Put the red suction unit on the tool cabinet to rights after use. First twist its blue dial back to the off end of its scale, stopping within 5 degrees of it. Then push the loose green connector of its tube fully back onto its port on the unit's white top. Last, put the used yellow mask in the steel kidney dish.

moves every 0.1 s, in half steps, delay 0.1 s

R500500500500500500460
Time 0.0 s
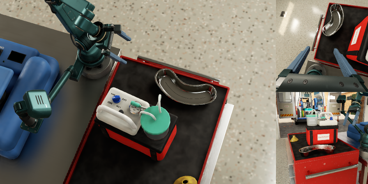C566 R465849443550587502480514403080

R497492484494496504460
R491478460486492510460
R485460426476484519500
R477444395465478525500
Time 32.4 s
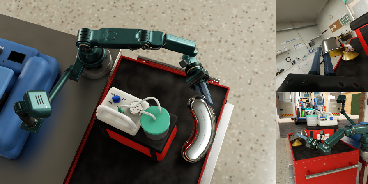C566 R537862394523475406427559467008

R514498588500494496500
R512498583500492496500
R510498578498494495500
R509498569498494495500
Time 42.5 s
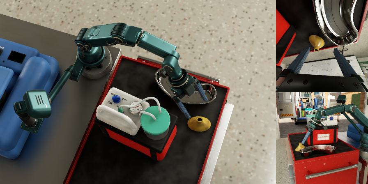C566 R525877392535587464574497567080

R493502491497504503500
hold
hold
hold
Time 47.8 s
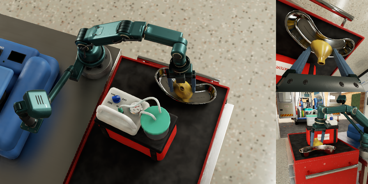C566 R514882415502599485599496491071

R500538500
R500528500
R500516500499500502507
hold
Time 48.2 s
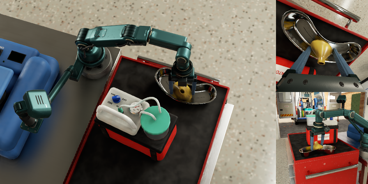C566 R514887415499599486600500491071

hold
hold
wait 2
R501476503
R500452506501500498500
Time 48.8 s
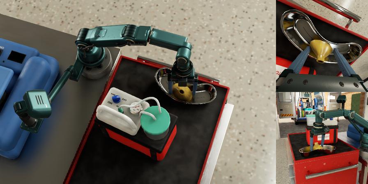C566 R514887415499599486600500491078

R493428512501500492500
R486420516499500485500
R476420519498498478500
R470428519497498473500
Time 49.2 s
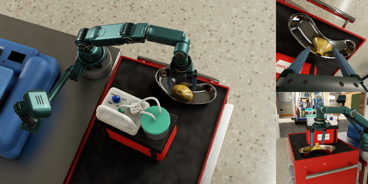C566 R514878416502599486600497491078

R465434519498498470500
R463436520498498470500
R463438520497498469500
R468446518498498471500
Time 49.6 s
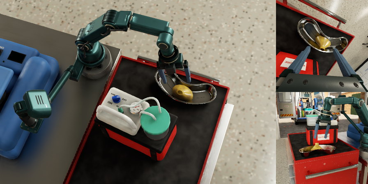C566 R509867419518597485598481492078

R476464513
R487482506
hold
hold
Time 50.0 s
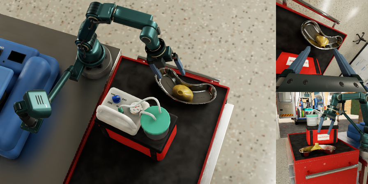C566 R505860422530594484595469493078

hold
hold
hold
hold
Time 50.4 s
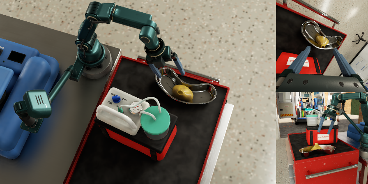C566 R505860422530594484595469493078

hold
hold
hold
hold
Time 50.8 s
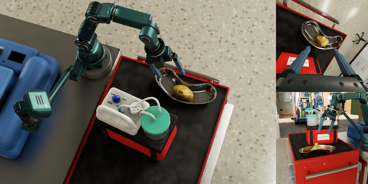C566 R505860422530594484595469493078

hold
hold
hold
hold
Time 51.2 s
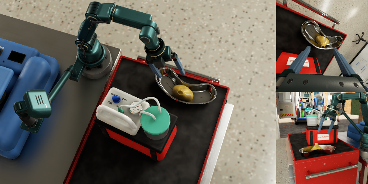C566 R505860422530594484595469493078

done
